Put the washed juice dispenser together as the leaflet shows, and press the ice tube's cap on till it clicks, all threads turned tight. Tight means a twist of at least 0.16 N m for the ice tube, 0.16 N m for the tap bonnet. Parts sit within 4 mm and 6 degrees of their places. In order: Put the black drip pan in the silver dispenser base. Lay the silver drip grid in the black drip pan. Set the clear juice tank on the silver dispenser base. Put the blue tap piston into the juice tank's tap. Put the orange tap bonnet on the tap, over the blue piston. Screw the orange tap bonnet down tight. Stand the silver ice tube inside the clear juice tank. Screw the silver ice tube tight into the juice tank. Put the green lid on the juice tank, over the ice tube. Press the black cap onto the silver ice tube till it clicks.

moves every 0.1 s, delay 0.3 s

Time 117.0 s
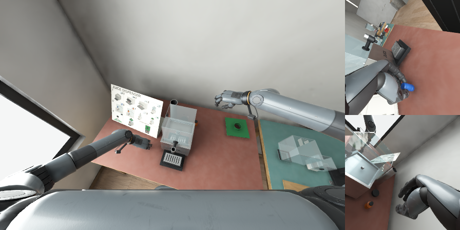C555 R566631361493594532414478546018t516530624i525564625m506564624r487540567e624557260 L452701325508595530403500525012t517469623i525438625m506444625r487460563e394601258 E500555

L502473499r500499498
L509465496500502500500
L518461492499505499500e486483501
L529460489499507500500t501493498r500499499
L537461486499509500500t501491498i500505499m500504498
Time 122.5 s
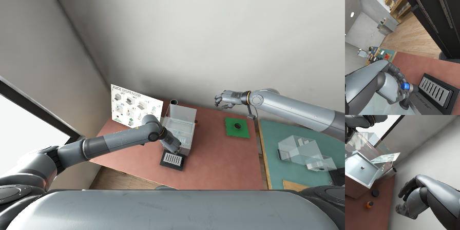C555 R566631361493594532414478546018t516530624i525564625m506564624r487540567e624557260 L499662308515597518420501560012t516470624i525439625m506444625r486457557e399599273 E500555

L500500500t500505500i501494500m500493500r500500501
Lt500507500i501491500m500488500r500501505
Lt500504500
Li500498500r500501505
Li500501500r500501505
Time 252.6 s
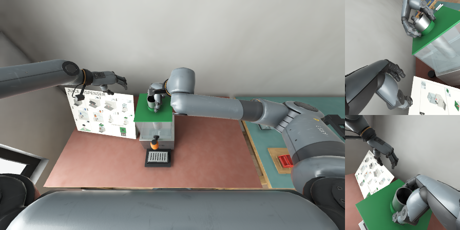C555 R476603339468594489462498593052t517510624i526578625m506578624r486543556e589576300 L428608365507595532414522453055t517489624i527418625m506417625r487460566e376534262 E500555

hold
R500500500
hold
hold
hold
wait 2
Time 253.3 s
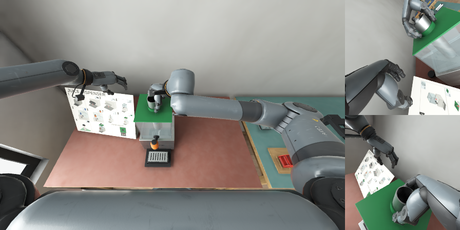C555 R476604339468594489462498593052t516510624i526578625m506578624r486543556e589576300 L428608365507595532414522453055t517489624i527418625m506417625r487460566e376534262 E500555

Rt502524497i499487498
Rt501512499i500494499m500494499
Rt500499500i500501500m500500501
Rm500501500
Rt500499500i500501500m500502500
Rt500499500i500502500m500502500
Rt500497500i500503500m500503500
Rt500492500i501511500m500511500r500498504
Ri501511500m500515500r500497506
R500500500t500497500m500514499r500498507
Rm500509499r500500506
Rt500501500m500501500r500500504
R500499500t500501500m500496501
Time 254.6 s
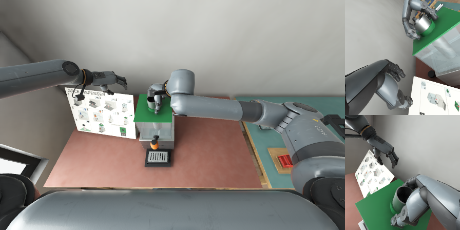C555 R476604339468594489462497592072t517501624i527589625m506590625r487541560e589576300 L428608365507595532414522453055t517489624i527418625m506417625r487460566e376534262 E500555

R500492500m500495501r500500501
R501482500
R504472501
R508464503m500499500
R510465504
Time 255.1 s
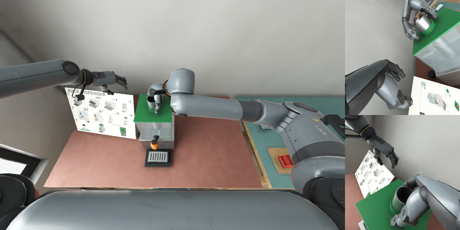C555 R476602339468594489462497592075t517501623i528592625m506594625r487540566e589576300 L428608365507595532414522453055t517489624i527418625m506417625r487460566e376534262 E500555

R508472503
R505483502
R502493500
hold
hold
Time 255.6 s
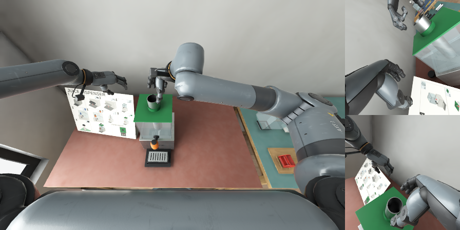C555 R480586340468594490462497593074t517501623i528592625m506592625r487540566e591568302 L428608365507595532414522453055t517489624i527418625m506417625r487460566e376534262 E500555

hold
hold
B502500500
B510500500
B525500500
R500502504 B539500500
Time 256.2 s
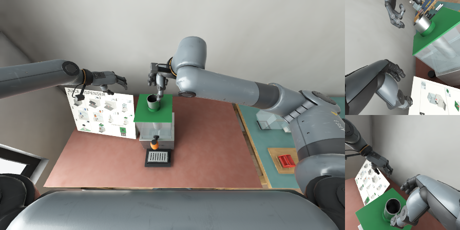C555 R481584340468594489462497592074t517501623i528592625m506592625r487540566e591567302 L428608365507595532414522453055t517489624i527418625m506417625r487460566e376534262 E500555

B546500500
B545500500
B536500500
B522500500
hold
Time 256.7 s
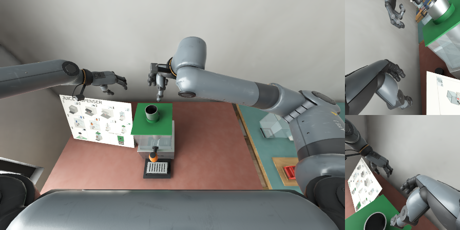C555 R481584340468594489462498593074t517501623i528592625m506592625r487540566e591567299 L428608364507595532414522453055t517489624i527418625m506417625r487460566e376534259 E500555

hold
hold
hold
hold
hold
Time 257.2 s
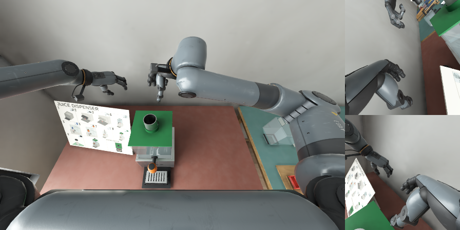C555 R480584340468594489462497592074t517501623i528592625m506592625r487540566e591567303 L428608364507595532414522454055t517489624i527418625m506417625r487460566e376534262 E500555

hold
hold
hold
hold
R499505505503493499500
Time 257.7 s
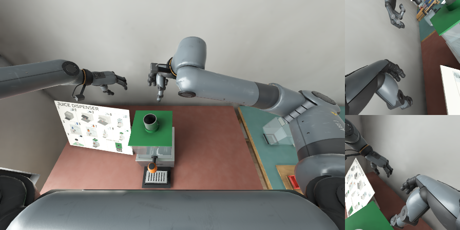C555 R481585340468594489462498592074t517501623i528592625m506592625r487540566e591567301 L428608364507595531414522453055t517489624i527418625m506417625r487460566e376534261 E500555

R498509508505486498500
R498513509507480498500
R498517509510476497500
R498524509511474497500
R498529510511473497500
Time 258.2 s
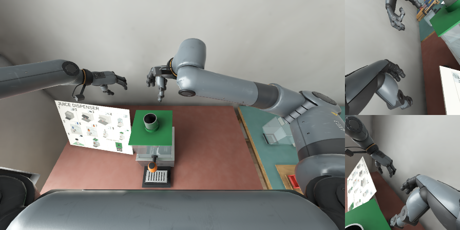C555 R480587342471595490449494586074t517501623i528592625m506592625r487540566e592567302 L428608364507595532414522453055t517489624i527418625m506417625r487460566e376534262 E500555

R498533512511473497500
R498537511511473497500
R498541510511473497500
R497545510511473497500
R498548510511473497500
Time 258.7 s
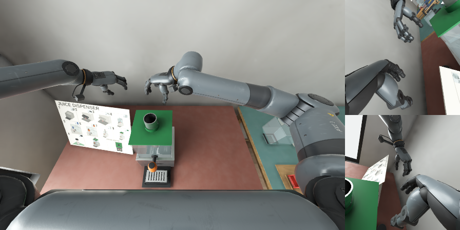C555 R479602348481598498414484548074t517501623i528592625m506592625r487540566e592569301 L428608365507595532414522453055t517489624i527418625m506417625r487460566e376534262 E500555

R498551510511473496500
R498552510511473496500
R498552510512473497500
R498552510512473497500
R498552510512473497500
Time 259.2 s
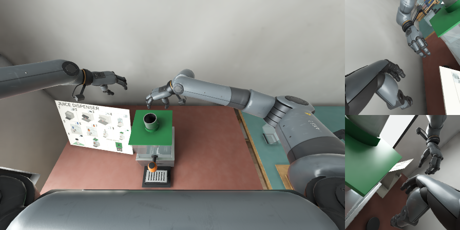C555 R477628354485599509401486496074t517501623i528592625m506592625r487540566e584574304 L428608365507595532414522453055t517489624i527418625m506417625r487460566e376534262 E500555

R499552510511475497500e460513503
R500551509509479497500
R500542506507486497500
R500531502504493498500
R501515501
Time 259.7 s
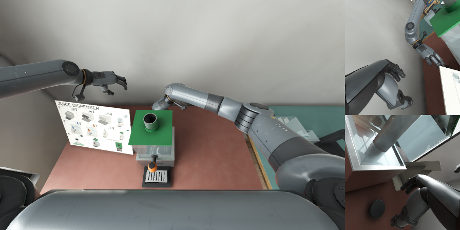C555 R476658360483596521415496448074t517501623i528592625m506592625r487540566e565583306 L428608365507595532414522453055t517489624i527418625m506417625r487460566e376535262 E500555

R502504501
hold
hold
R503510496t500503500i500499500m500497500
R507520493t500504500i500497500m500496500
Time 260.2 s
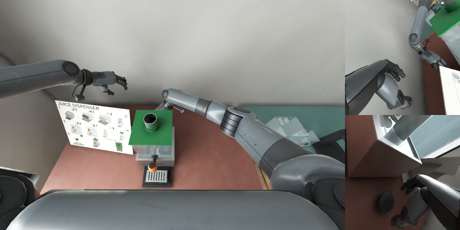C555 R476669361482596524420500440074t517501623i528592625m506592625r487540566e553587305 L428608365507595532414522453055t517489624i527418625m506417625r487460566e376535262 E500555

R507523493i500497500
R505522494t500506501m500498500
R502520496t500501500
R501516499t500504500i500499500m500498500
R500509500t500498500m500500499
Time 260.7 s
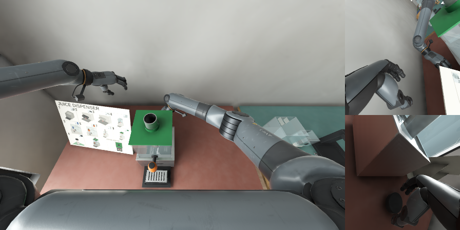C555 R478677359483596524420500440068t517505624i527589625m506589625r487540566e553590303 L428608365507595532414522453055t517489624i527418625m506417625r487460566e376535262 E500555

hold
Rt500498500m500501500
hold
hold
hold
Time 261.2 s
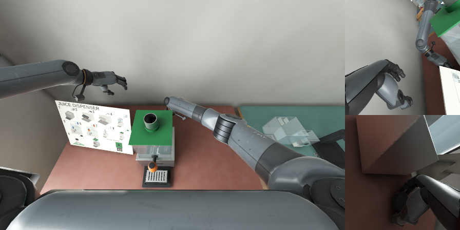C555 R479682358482596523420500440066t517506624i527588625m506588624r487540566e548592301 L428608365507595532414522453055t517489624i527418625m506417625r487460566e376535262 E500555

hold
R500500501
Ri500499499
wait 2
Ri500501501
Rt500504500i499493501m500495500
Ri499494500
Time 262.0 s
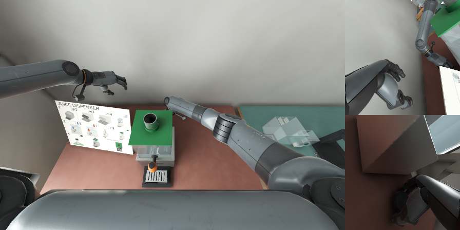C555 R479682359483596524420500440066t517506624i527587624m506588625r487540566e547592301 L428608365507595532414522453055t517489624i527418625m506417625r487460566e376535262 E500555

Rt500504500i500496500m500495500
Rt500504500i500495500m500495500
Ri500495500m500495500
Rt500504500m500495500
Rt500499500i500499500m500499500
Rt500507499i500497499m500497499r500500499
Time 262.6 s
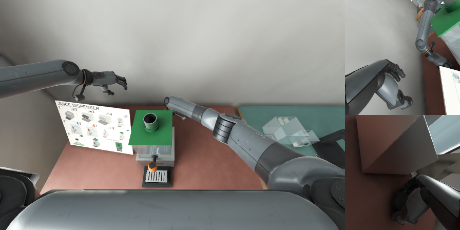C555 R479682359483596524420500440054t517510624i527581625m506581625r487540566e547592301 L428608365507595532414522453055t517489624i527418625m506417625r487460566e376535262 E500555

Rt501516498i500493499m500494498r500500497
Rt501521497i499491499m500491498
Ri499491499r500500497
Rt501521497i499488499m500489498r500500497
hold
Rr500500497
hold
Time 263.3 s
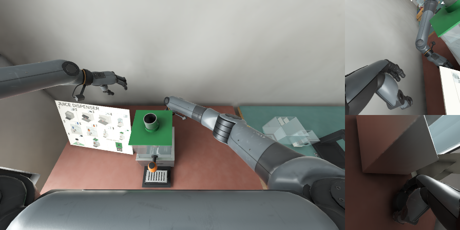C555 R479682359483596524420500440050t516512623i526579624m506579624r487540563e547592301 L428608365507595532414522453055t517489624i527418625m506417625r487460566e376535262 E500555

R500493500t502521497r500501497
R500481500e523494506
R500468499e531489508
R498458498500499500500t503521497r500501499e530486508
R495451497e526483508
